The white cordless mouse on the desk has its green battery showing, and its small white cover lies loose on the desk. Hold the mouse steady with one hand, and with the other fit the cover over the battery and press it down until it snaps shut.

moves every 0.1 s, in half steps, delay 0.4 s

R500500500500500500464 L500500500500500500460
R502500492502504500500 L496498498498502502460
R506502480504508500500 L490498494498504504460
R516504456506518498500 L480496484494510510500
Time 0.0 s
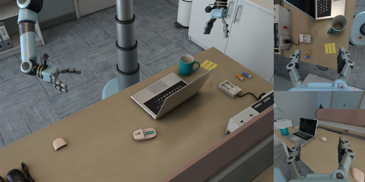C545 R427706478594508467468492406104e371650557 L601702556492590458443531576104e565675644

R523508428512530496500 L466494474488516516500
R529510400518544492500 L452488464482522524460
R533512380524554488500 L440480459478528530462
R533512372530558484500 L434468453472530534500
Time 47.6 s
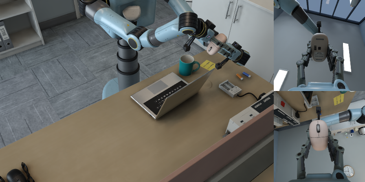C545 R587671500568562539459489591054e501681523 L589676501432438462543508410049e580708586

R500500504
R496498502
R494496500
hold
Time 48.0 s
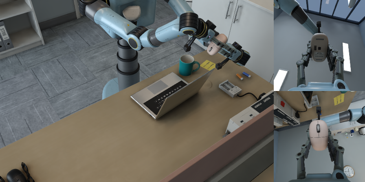C545 R587671500568562538459489591054e501681523 L589677501432438462543508410049e580708586

R500500502500500500500
hold
hold
R500500502498500500510
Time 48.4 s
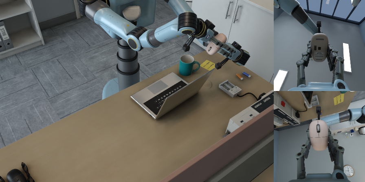C545 R586670499569562538459489591054e500681522 L588676500431438462543508410049e580708586

R498500502498500500505
hold
hold
hold
hold
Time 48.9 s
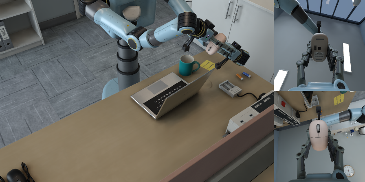C545 R586671499568562538459490591062e500682523 L587675500431438462542508410049e580708586

hold
hold
R500498500500500498496
hold
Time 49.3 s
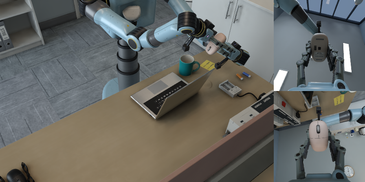C545 R586671499568562538459490591059e500682523 L587675500431438462542508410049e580708586

hold
R498498502
hold
hold
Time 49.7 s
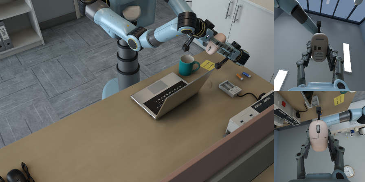C545 R586671499569562538459490591055e500682523 L587675500431438462542508410049e580708586

hold
R500498502500500500496
hold
hold
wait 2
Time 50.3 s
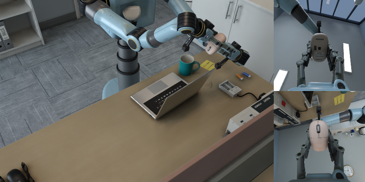C545 R586670499569562538459490591055e500682523 L587675500431438463542508410049e580708586

hold
R498498500500500500510
R498498500500500500505
hold
R500500502
R498498500
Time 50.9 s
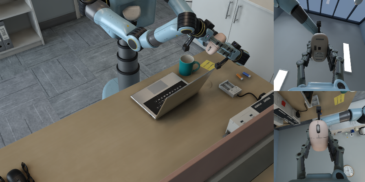C545 R586670499569562538459490591060e500682523 L587675500431438462542508410049e580708586

R496496500
R494494498
hold
hold
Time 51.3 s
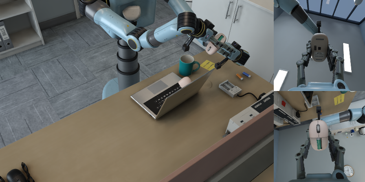C545 R586670499569562538459490591060e500682523 L587675500431438462542508410049e580708586

hold
R490490496500500500511
R480480490
R462460478498504496500
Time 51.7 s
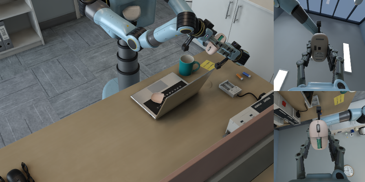C545 R585670499569562538459490591059e500682522 L587675500431438462542508410049e580708586

R446444468496506494500
R428428463488510488500
R414430461482514484500
R402470463476526486500
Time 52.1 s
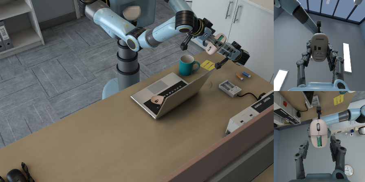C545 R581666497570561537460491591071e498681520 L587675500431438462542508410049e580708586

R400522467474536492500
R418576475482538498500
R438606481492536504500
R454626486500532510500
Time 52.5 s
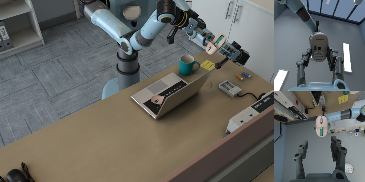C545 R564654488579558521471505596070e490685514 L587675500431438462542508410049e580708586

R458628490504530514500
R458630494506530516500
R456630500508530518500
R454630506510528518500
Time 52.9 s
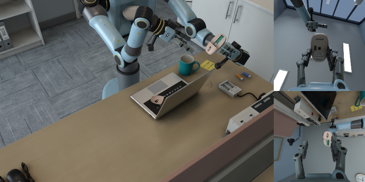C545 R549676483579560493499513599071e482708519 L587675500431438462542508410049e580708586

R452628510510526518500
R446624514510526520500
R444618520510526520500
R444608524510524520500
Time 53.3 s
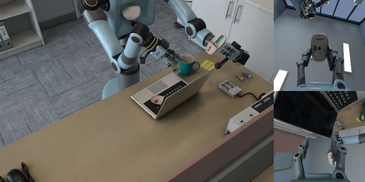C545 R541699483571568483516509598071e476725531 L587675500431438462542508410049e580708586

R446596526508522518500
R454574522506518514500
R462556520506514512500
R474538514504508510500
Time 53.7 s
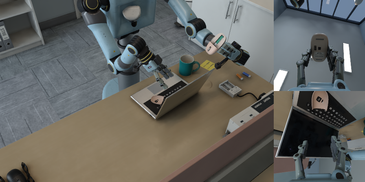C545 R529725487556579476534505594071e469737546 L587675500431438462542508410049e580708586

R482526510502506506500
R490512506
R494504504500502502500
hold
